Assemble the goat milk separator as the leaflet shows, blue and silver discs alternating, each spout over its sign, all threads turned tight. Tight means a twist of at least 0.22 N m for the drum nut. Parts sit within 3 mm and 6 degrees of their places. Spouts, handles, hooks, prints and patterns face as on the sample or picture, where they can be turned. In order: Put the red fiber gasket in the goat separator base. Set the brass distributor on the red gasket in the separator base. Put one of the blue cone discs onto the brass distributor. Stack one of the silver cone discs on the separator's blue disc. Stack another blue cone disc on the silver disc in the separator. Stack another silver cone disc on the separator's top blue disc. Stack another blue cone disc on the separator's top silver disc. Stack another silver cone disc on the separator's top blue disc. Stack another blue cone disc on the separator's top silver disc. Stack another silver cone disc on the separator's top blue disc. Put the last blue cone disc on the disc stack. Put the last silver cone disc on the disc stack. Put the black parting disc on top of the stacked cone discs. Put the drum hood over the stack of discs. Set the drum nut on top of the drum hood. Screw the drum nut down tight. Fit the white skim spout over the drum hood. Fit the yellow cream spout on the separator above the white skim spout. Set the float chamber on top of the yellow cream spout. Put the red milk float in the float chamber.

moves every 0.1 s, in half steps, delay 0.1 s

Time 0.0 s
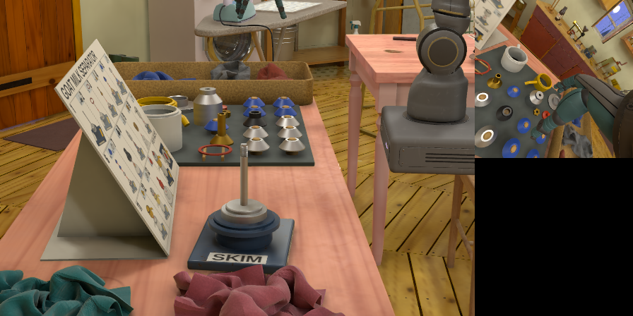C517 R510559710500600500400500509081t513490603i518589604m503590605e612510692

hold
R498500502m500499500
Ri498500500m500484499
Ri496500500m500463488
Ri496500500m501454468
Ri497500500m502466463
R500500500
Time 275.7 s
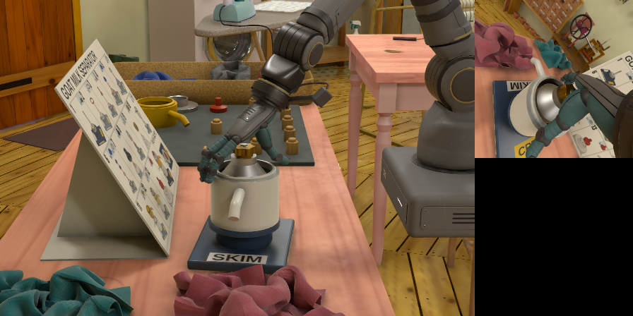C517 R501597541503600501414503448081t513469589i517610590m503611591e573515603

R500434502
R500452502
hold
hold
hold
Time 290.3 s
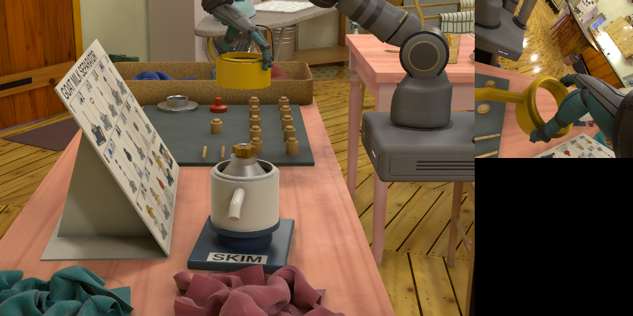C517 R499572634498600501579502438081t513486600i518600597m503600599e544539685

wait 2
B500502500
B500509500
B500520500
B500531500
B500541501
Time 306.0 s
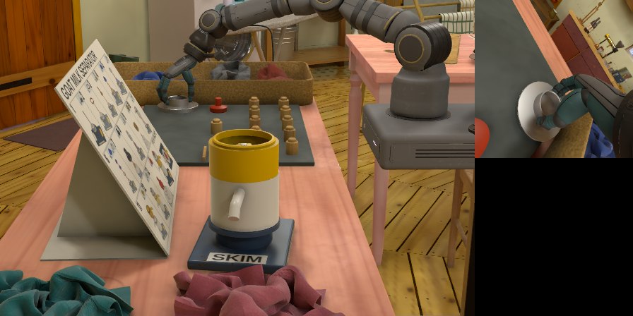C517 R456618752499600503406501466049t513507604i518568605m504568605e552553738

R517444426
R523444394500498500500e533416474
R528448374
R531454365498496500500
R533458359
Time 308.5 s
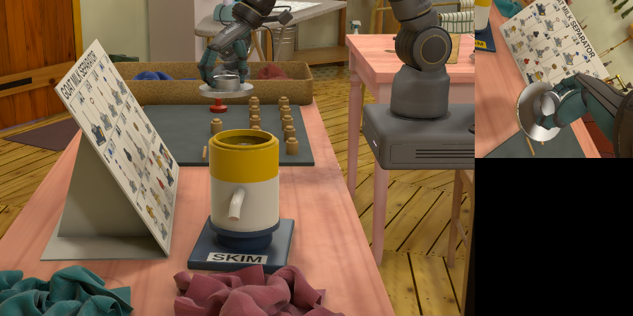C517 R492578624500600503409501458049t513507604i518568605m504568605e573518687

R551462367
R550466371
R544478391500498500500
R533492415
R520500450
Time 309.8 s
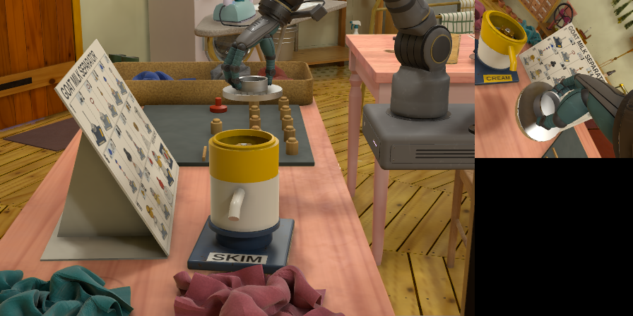C517 R503573596500600503410501456049t513507604i518568605m504568605e570524674

R498498504
hold
hold
R500498504
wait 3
B500503500
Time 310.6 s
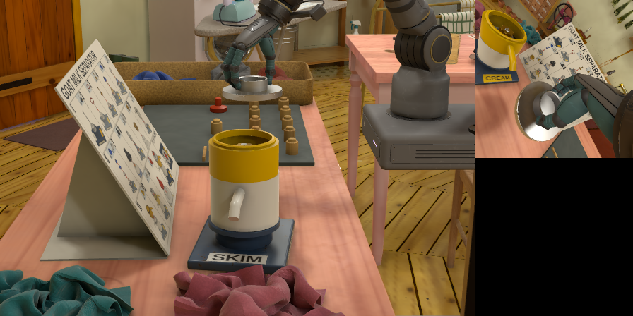C517 R503573597500600503410501456049t515507605i518568605m503568605e570524674

Rt499513499i499492500m500495499 B501512500
B502526500
B502540500
B503551500
B504558500
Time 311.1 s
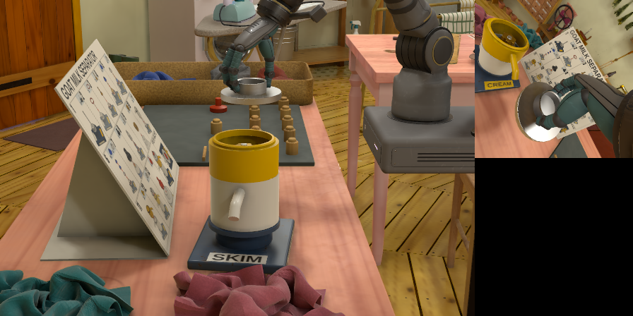C517 R502573588500600503410501456049t514507604i518568606m503568605e569524665

B504563500
B504565500
B504563500
B504558500
B503550500
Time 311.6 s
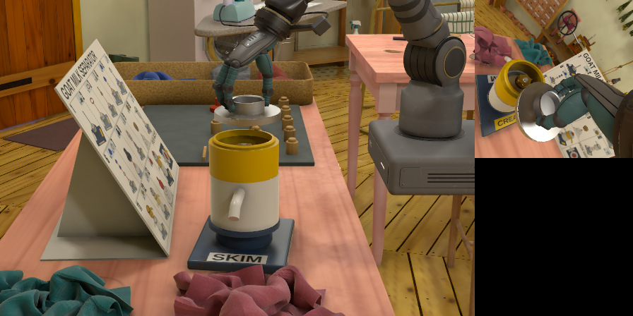C517 R500574552500600503410501456049t514507604i518568606m503568605e567524626

B502539500
B501526500
B501513500
hold
hold
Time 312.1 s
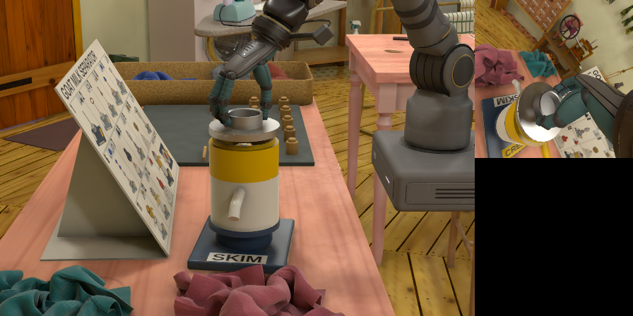C517 R499573537500600503410501456049t514507604i518568606m503568605e566524614

hold
hold
hold
Rt499513499
hold
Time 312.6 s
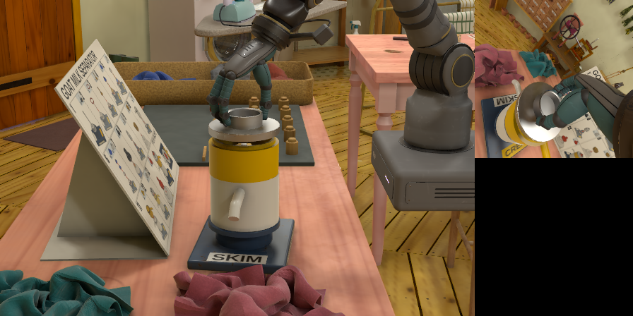C517 R499573537500600503410501456049t514507604i518568606m503568605e566524614

hold
R501508512498500500500
R500516520496500501500
R499524522
R500524514t500510500i500494500m500496500
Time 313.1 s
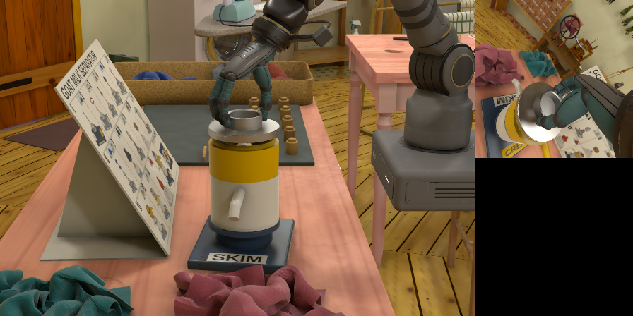C517 R499575538500600502410500456049t513507604i518568606m503568605e567523616

R501518508498500500500t500503500i500498500m500499500
R500510504t500499500i500501500m500501500
Rt500499500i500501500
Rt500499500i500502500m500502500
Rt500498500i500503500m500503500
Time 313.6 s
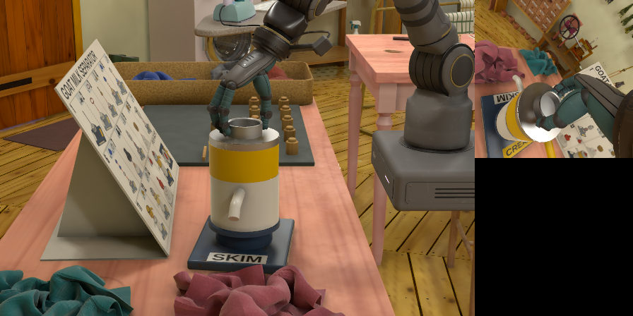C517 R499578539500600501410500456053t513505604i518570606m503570605e567522617

Rt500495500i500507500m500507500
Rt500494500i500507500m500508500
Rt500497500
hold
hold
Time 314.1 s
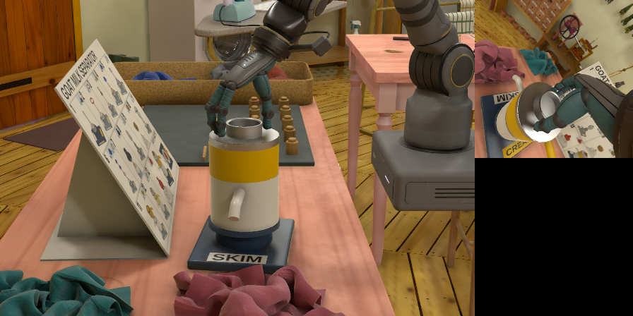C517 R499578540500600501410500456066t512500605i518578606m503578605e567522617

hold
R497478512
R491458525500502500500t500503500i500499500m500497500
R476452562500506500500t500508500i500494500m500492500
R462464598500510500500t500512500i500490500m500488500
R450484627500512500500t500512500i500490500m500488500
R446502641500514500500t500510500i500490500m500495500
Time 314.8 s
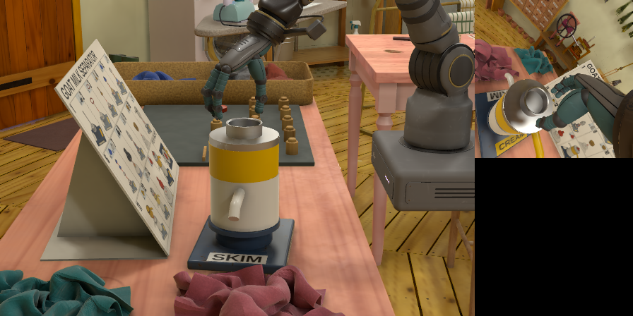C517 R496572547500600501409500458052t513507605i518572606m503571605e569520621

R446514644500514500500t500503500i500496500m500495500
R448522647502514500500t500503500i500496500
R450524647502514500500t500502499i500495499m500498499
R451526649502514500500t501515497i499488497m501495498
R455526650500514500500t500501500i500498500m500499500
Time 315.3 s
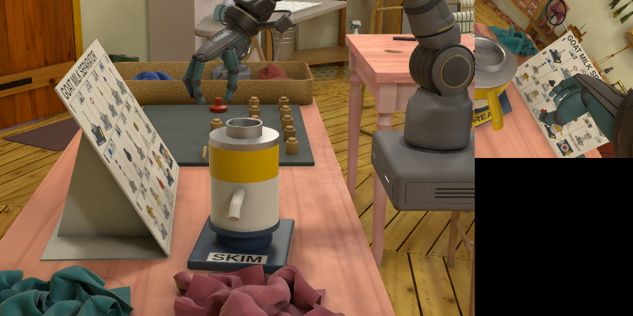C517 R486575574499600501406500466034t513516604i518562606m503562605e573516631

R459526650500514500500i500503501
R461528650500514500500
R465528651502516500500i500503500
R469528651502516500500
R473526652502516500500
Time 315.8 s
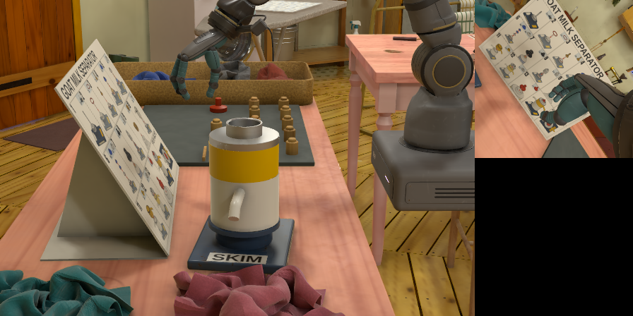C517 R478580603500600501403500476031t512517604i518561606m503561605e574514637

R477528652500514500500
R479528655500514500500
R483528653500514500500
R485528653502514500500
R489528654502514500500
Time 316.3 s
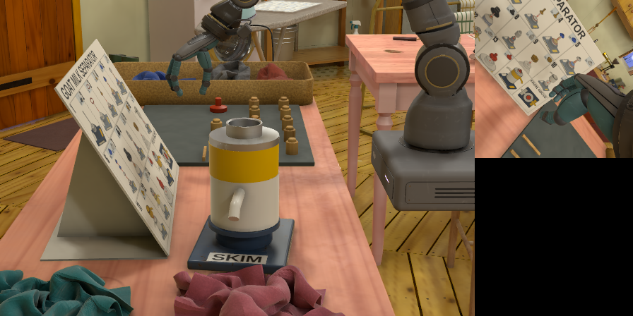C517 R473586636500600501401500486032t512517604i518562605m503561605e573515645

R491528654502516500500
R495526655502516500500
R499526655500516500500
R503528654500514500500
R505528654500514500500
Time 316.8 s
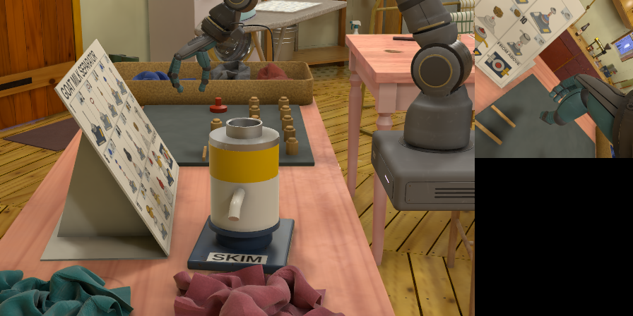C517 R471591663500600502400500496032t512517604i518562605m503561605e570517652

R509528652502514500500
R511528653502514500500
R515528653502514500500
R517528653502514500500
R521528654502514500500
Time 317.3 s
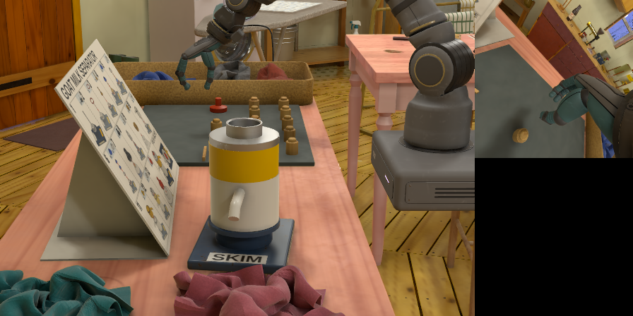C517 R473597696500600502400500506032t512517604i518562605m503561605e566524666

R524528652502514500500
R526526652500516500500
R528528651500514500500
R530528649500514500500
R531532643502514500500
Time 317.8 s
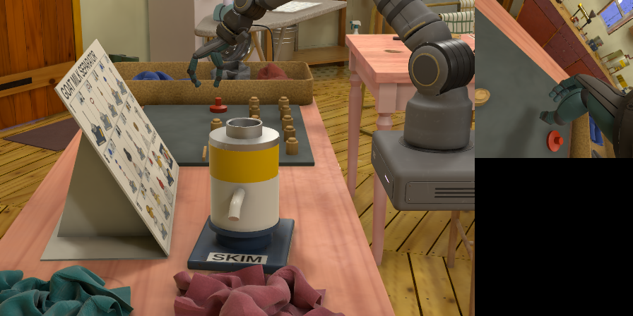C517 R478602723501600502401500515032t512517604i518562605m503561605e564532677

R528534620502512500500
R521534591502510500500
R514524554
hold
R501504510
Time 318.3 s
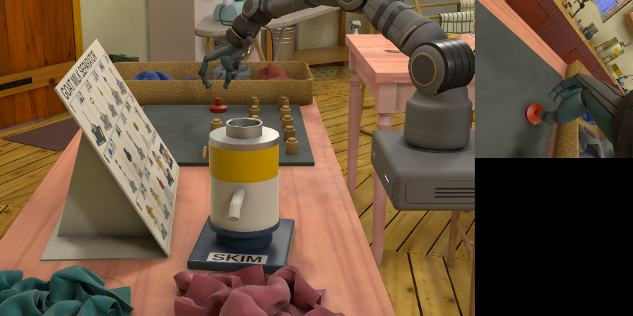C517 R483608745501600503402500522032t512517604i518562605m503561605e563546687

R500500504
hold
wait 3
R500498498
R499500496
hold
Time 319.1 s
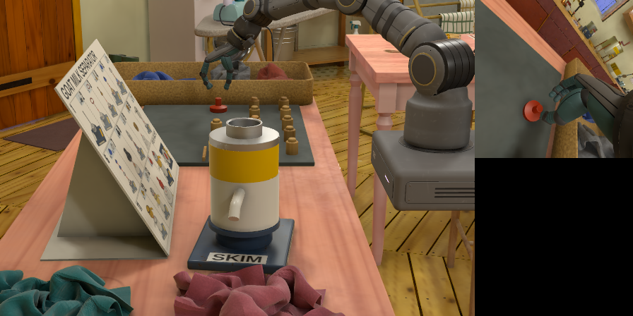C517 R483609746501600503403500522032t512517604i518562605m503561605e563546687

hold
hold
R500498500
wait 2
R500516500
R500534500
R500550500
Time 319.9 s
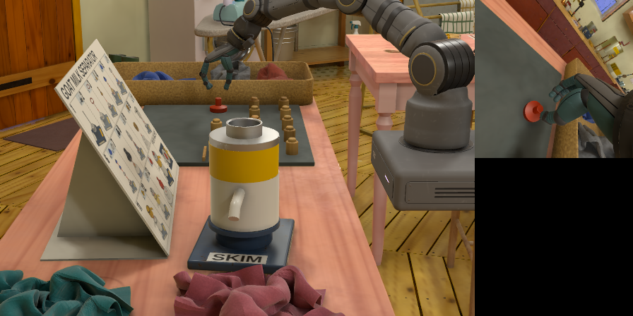C517 R483609746501600503403500522032t512517604i518562605m503561605e563546687

R500550500
R500538500
hold
hold
Rt500503500i500497500m500497500
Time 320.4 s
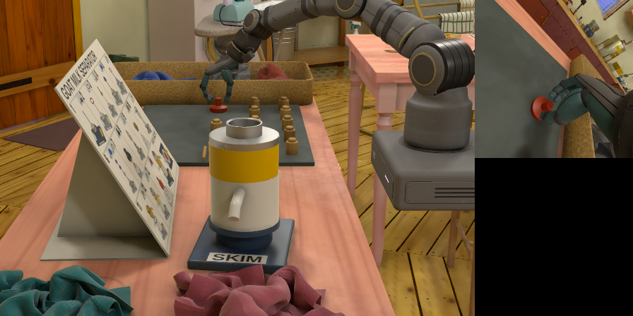C517 R483617746501600503403500522032t512517604i518562605m503561605e562549689

Rt500505500i500495500m500495500
Rt500505500i500495500m500495500
Rt500505500i500495500m500495500
Rt500504500i500495500m500495500
Rt500504500i500495500m500495500
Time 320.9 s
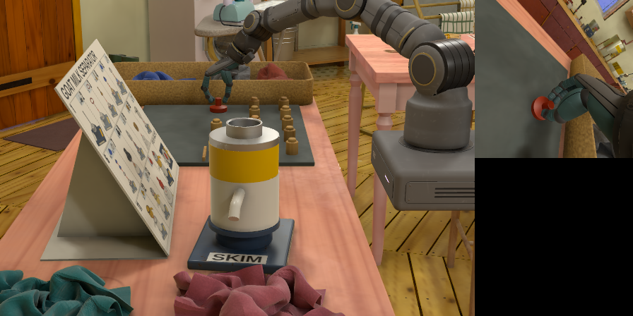C517 R483618746501600503403500522021t513522604i518556605m503556605e562549689

Rt500504500i500495500m500495500
Rt500504500i500495500m500495500
Rt500504500i500495500m500495500
Rt500501500i500499500m500499500
Rt500503499i500498499
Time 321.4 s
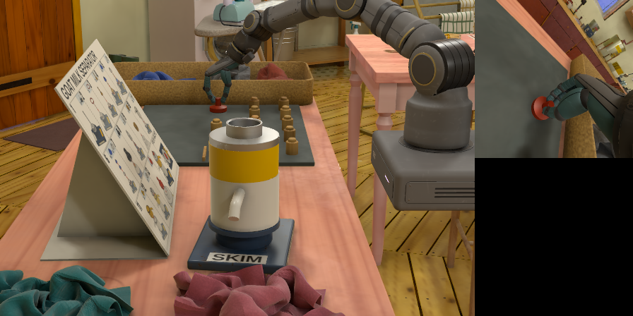C517 R483617746501600503403500522011t513526605i518550606m503549606e562549689

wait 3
R499484496
R498470486
R489452456502498500500
R483446421502496500500
R475446390500494500500
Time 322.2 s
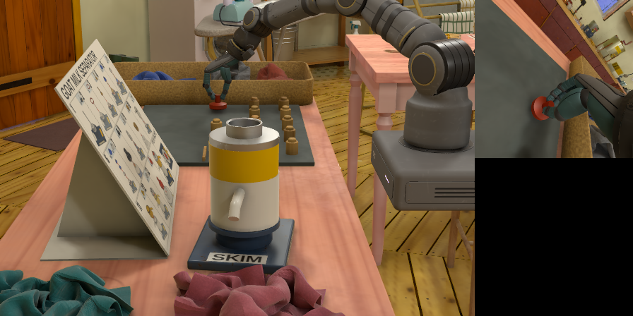C517 R482613743501600504402500522011t513526605i518550606m503549606e563543685

R472450370500494500500
R471456361500494500500
R471460355500494500500
R474462354498494500500
R476464354498492500500
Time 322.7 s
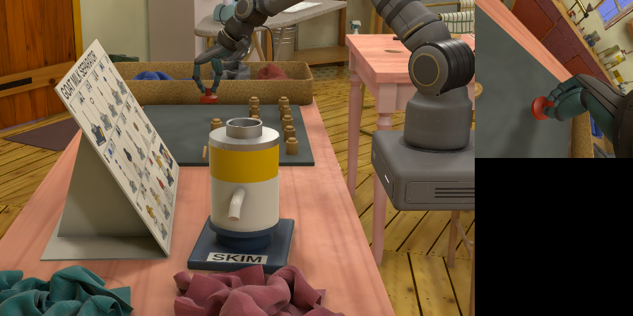C517 R477604717500600504402499518011t513526605i518550606m503549606e564529672

R480464354
R482464353500492500500
R486462353
R488462351500492500500m501498499
R490462354
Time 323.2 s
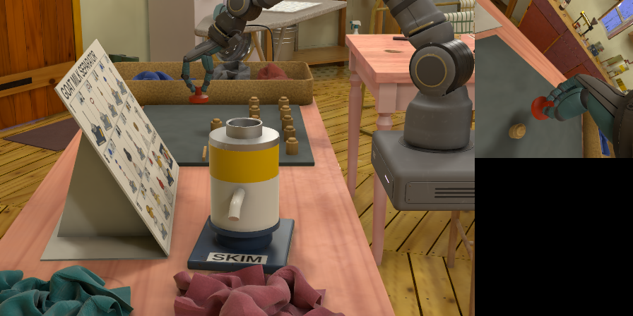C517 R473597689500600504401499514011t513526605i518550606m503549606e567520657

R492462354498492498500
R496462354
R500462353498492500500
R502462353500494500500
R506462354500492500500
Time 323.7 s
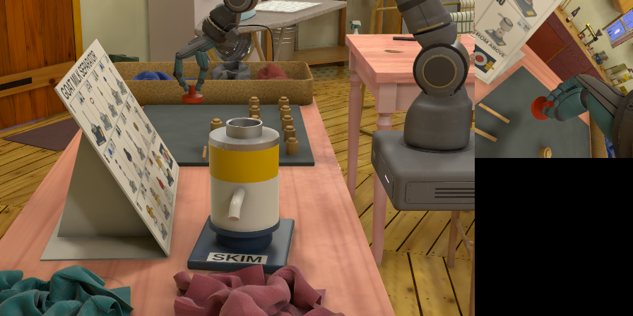C517 R472590660500600504400500509011t513526605i518550605m504549605e571516646

R508462354
R512462354498494500500
R514464355498494500500
R518462355498492500500
R520462355500492500500
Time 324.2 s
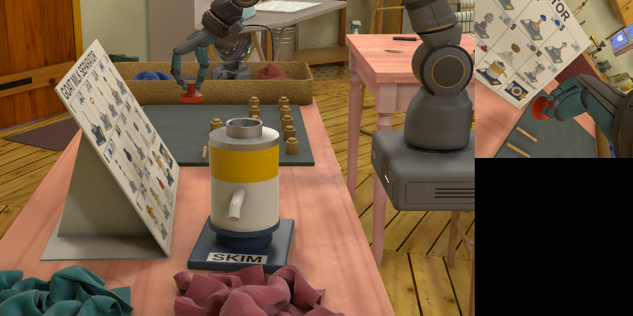C517 R473583634500600504400500505011t513526605i518550605m504549605e575514639

R524462356500492500500
R526462356500494500500
R530462357500494500500t501503499
R532462357500494500500
R536462357500494500500
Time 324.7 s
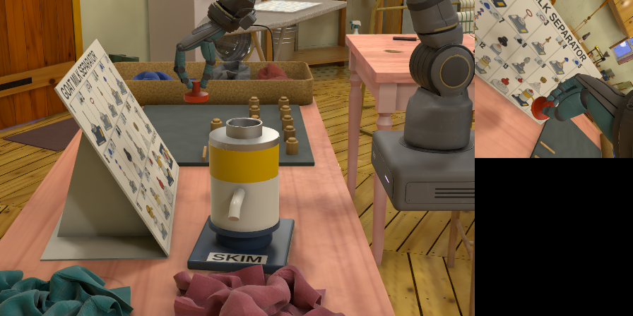C517 R478575602500600504400500500011t513526604i518550605m504549605e576514632

R537464360500494500500
R541464360498492500500
R543464362
R547464361498492500500e477520457
R549464363500494500500
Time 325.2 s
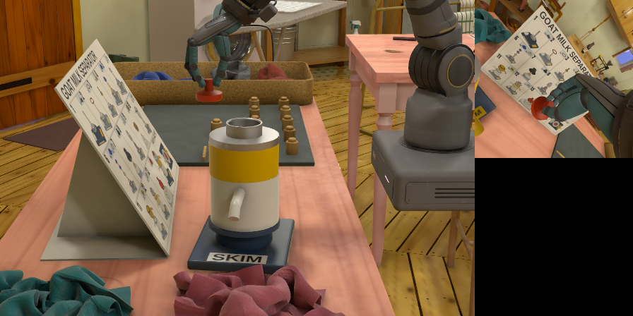C517 R486568574500600504400500496011t513526604i518550605m504549605e573517624

R551466363500494500500
R553472365500494500500
R552482369500494500500
R543500392500494500500
R532516421
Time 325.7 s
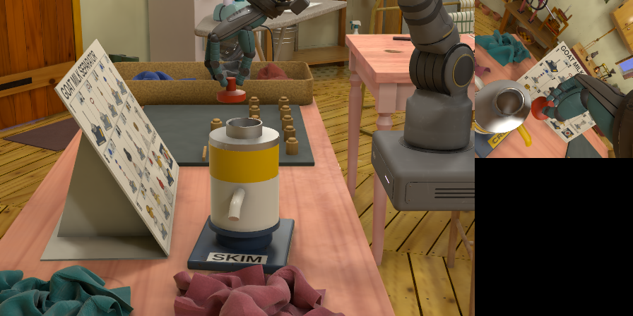C517 R495562550500600504400500492011t513526604i518550605m504549605e569522615

R518518456
hold
R503504494
hold
hold
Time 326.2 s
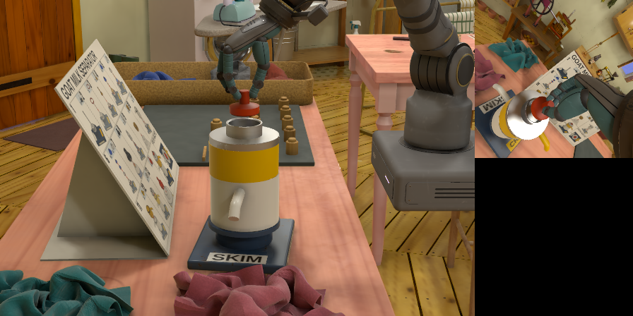C517 R499565539499600504400500490011t513526604i518550605m504549605e568527608

R500500502
hold
hold
R500498504
R499498506
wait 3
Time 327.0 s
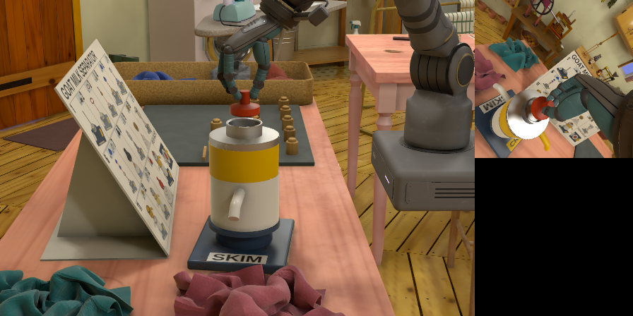C517 R499565540499600504400500490011t513526604i518550605m504549605e569526608

hold
R498520502
R498538502498500502500
R498548502
R500542504t500502500i500499500m500499500
R500528504t500501500m500499500
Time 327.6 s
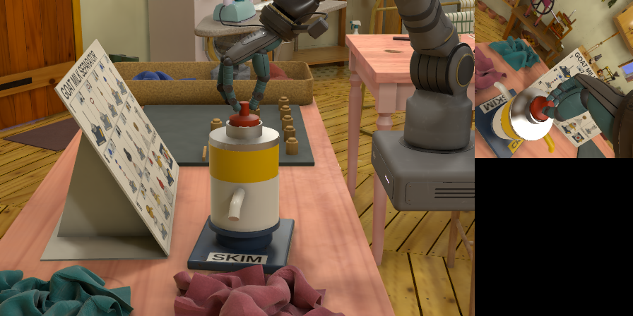C517 R499571539499600503400499490011t513526604i518550606m504549605e569526609

Rt500499500i500501500m500501500
Rt500499500m500502500
Rt500498500i500502500m500502500
Rt500497500i500503500m500503500
Rt500494500i500507500m500508500
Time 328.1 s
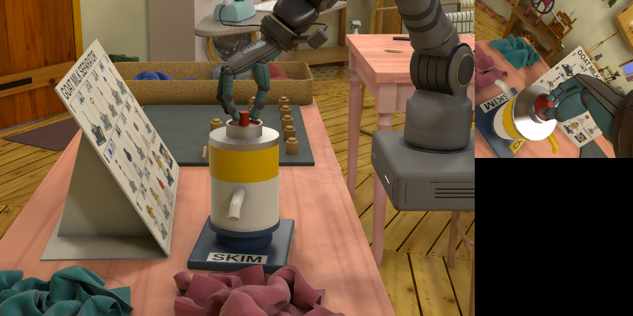C517 R499573540499600503400499490014t513524605i518552606m504551606e569525609

Rt500497500
hold
hold
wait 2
R500482502t500496500i500504500m500504500
R501462504t500490500i500510500m500509500
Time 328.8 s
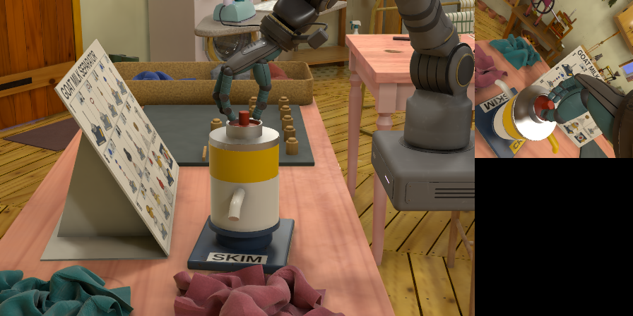C517 R499573540499600503400499490025t513521605i518558606m504559606e569525609

R512436514t500485500i500514500m500514500
R527422529t500486500i500513500m500513500
R548424552
R566440571m500504499
R577458582
